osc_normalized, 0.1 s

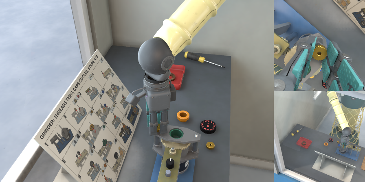R 876 12 171, 0 0 -100, 27 -96 0, 23. Base. Camera 844 585 760, 11 -77 -63, -99 -10 -5

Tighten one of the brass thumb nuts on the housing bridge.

[0.000, 0.000, 0.000, 0.000, -0.002, -0.310, 1.00, 0.000, 0.000, 0.000]
